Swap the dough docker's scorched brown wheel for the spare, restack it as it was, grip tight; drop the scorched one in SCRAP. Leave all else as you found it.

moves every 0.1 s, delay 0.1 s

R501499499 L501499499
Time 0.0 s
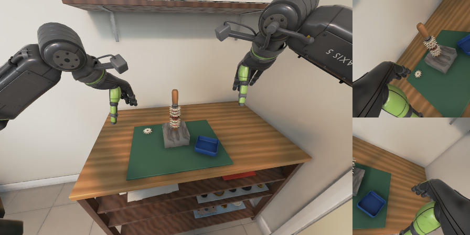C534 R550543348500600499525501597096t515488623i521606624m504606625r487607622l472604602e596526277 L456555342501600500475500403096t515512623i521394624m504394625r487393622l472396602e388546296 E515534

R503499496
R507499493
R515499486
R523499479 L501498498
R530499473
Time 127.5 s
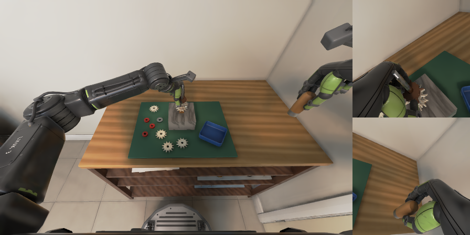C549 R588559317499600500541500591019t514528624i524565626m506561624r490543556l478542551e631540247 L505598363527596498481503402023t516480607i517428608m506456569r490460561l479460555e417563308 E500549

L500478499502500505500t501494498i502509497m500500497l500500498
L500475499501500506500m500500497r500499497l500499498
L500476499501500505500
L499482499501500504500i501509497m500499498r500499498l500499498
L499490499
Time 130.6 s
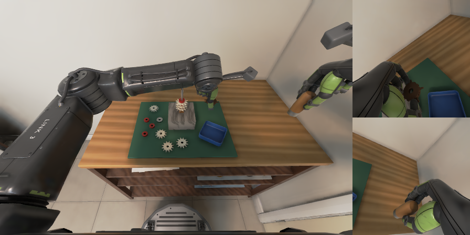C549 R588559317499600500541500591019t514528624i525565626m506560624r490543556l478542551e631540247 L533587345518598500489502401022t517479606i517428609m507455563r490457556l478458551e444549314 E500549

L515545488499493500500
L513546489499494500500
L512546491499495500500e518525494
L508543493500496499500e513522494
L503537495e507524494
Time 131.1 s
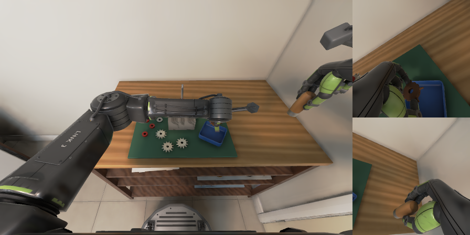C549 R588559317499600500541500591019t514528624i525565626m506560624r490543556l478542551e631540247 L541614340517598500500500400022t517479606i517429609m507455563r490457556l478458551e455564312 E500549

L500527497e503524494
L499516499e502518495
Rt505522493 L499506500e502509497
hold
hold
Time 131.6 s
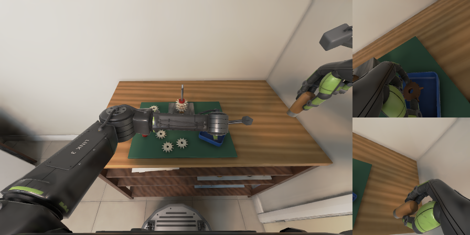C549 R588559317499600500541500591019t515528624i525565626m506560624r490543556l478542551e631540247 L542625340518598500501500400022t517479606i517429609m507455563r490457556l478458551e456574309 E500549

hold
Lt500495500i501507498m500500501r500500501l500501501
Lt499501504i500500503m500501505r500502503l501502503
Lt498507506i499491506m500501509r500501505l501501505
L499499499t497509506i498488506m500499507r500502505l501501505
Lt498509505i498489504m500500506l500501503
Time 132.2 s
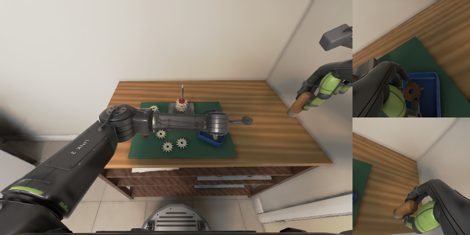C549 R588559317499600500541500591019t515528624i525565626m506560624r490543556l478542551e631540247 L542625340518598500501500400025t516482610i516426612m507456568r490458559l478460554e456574309 E500549

Lt499505502i499495501r500500502l500500502
Li500499500r500500502l500500502
Lt501500500
Lr500500502
Lr500500502l500500501
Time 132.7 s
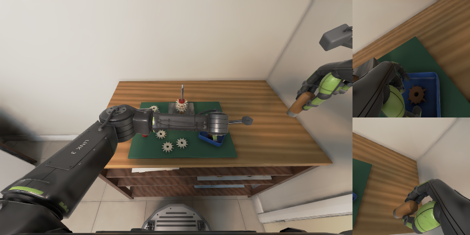C549 R588559317499600500541500591019t515528624i525565626m506560624r490543556l478542551e631540247 L542625340518598500501500400039t515490615i515416616m507456574r490459564l478460558e456574309 E500549

hold
L499495499
L499489499l501501501
L494483495
L486479488
L476481480
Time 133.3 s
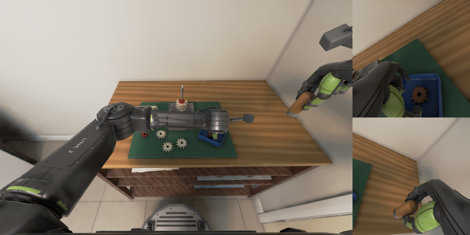C549 R588559317499600500541500591019t515528624i525565626m506560624r490543556l478542551e631540247 L540620338518598500501500400039t515490615i515416616m507456574r490459566l479461560e455572310 E500549

L465488472e471498503
L457493471500500501500e464498502
L451496476499500502500e461497500
L447497483499500505500e459496498
L446498489499500507500e460494496
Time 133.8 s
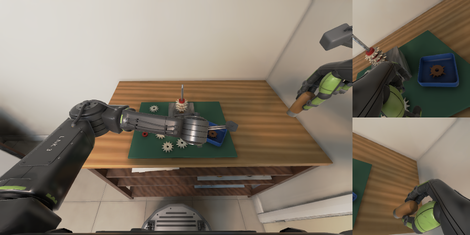C549 R588559317499600500541500591019t515528624i525565626m506560624r490543556l478542551e631540247 L519614325516599501501500400039t515490615i515416616m507456574r490459566l479461560e438570311 E500549

L446500496500500508500e459491494
L445500504500500509500
L448500514499500508500
L454501525499500506500
L462501536500500504500
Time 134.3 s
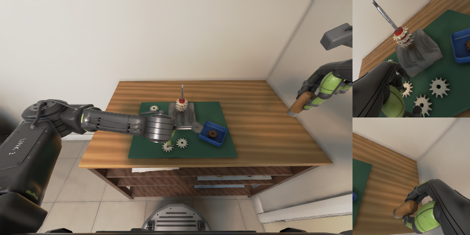C549 R588559317499600500541500591019t515528624i525565626m506560624r490543556l478542551e631540247 L490615328502600500501500400039t515490615i515416616m507456574r490459566l479461560e415566307 E500549

L470501544e476490490
L476501549e486491494
L480502551e493495497
L481502551
L482501552
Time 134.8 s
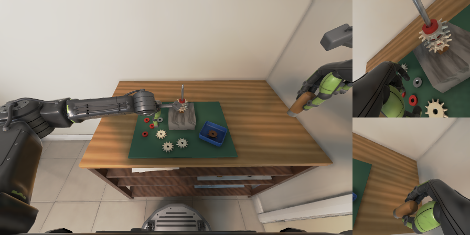C549 R588559317499600500541500591019t515528624i525565626m506560624r490543556l478542551e631540247 L476616353500600499501499400039t515490615i515416616m507456574r490459566l479461560e404562302 E500549

L482501552
L483502550
L486507543t500498498i500501500e515501508
L489516532t500496500i500505500m500500499r500500499l500500499
L494519519t500499497i500503495m500500501r500500501l500500499
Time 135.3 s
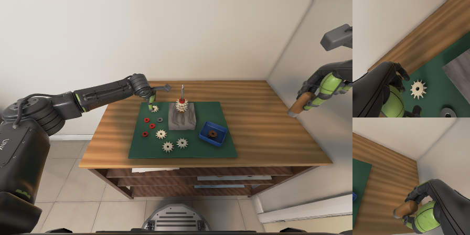C549 R588559317499600500541500591019t515528624i525565626m506560624r490543556l478542551e631540247 L467619380500600500501500400037t515489614i515417616m507456574r490459566l479461560e409562304 E500549

L498519507t500499500i500501500m500500501
L500513500t500496499i501503500m500500499r500500499l500500499
Lt500499500i500500499m499500500r499500500l500500501
L500500499t500498499i500503497m500500499r500500499l500500499
Lt501496499i501505498m500500497r500500497l500500498
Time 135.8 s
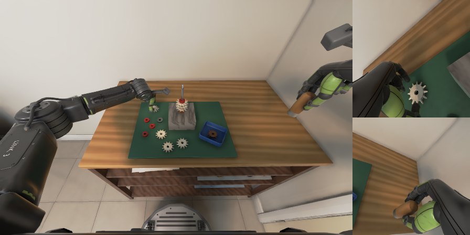C549 R588559317499600500541500591019t515528624i525565626m506560624r490543556l478542551e631540247 L466626383500600500502500400032t515485613i515421613m506456574r490460566l479461559e412566305 E500549

Lt500502498i500498499m500500501r500500501l500500501
L499501499500502500500t500503498
L499505500500504500500m500500502r500500502
L498509501500506500500
L499511501500507500500
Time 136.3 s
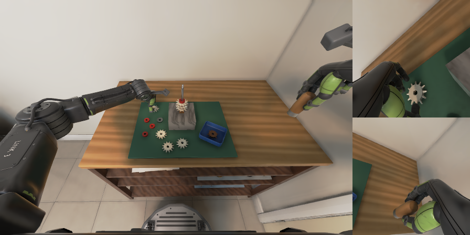C549 R588559317499600500541500591019t515528624i525565626m506560624r490543556l478542551e631540247 L466627384500600500497500400034t515487610i515419611m506456574r490460566l478461560e412567305 E500549

L499511500500505500500
L499510499
L499507499t502489496i502511496
L500503499t500498500i500503500l500500499
L500501499t500497500i500503500m500500497r500500497l501499498
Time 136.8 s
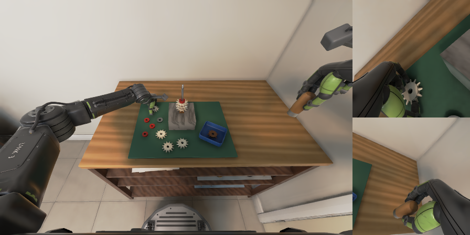C549 R588559317499600500541500591019t515528624i525565626m506560624r490543556l478542551e631540247 L466633384500600500492500400026t516482608i516425609m506456574r490460566l478461560e412570304 E500549

L499501499t500493497i501506496l501500497
Lm500500497r500500497l501500497
Lm500500497r500500497
Lt501493498i501506498m500500497r500500497l501500498
Lm500500497r500500497l500500498
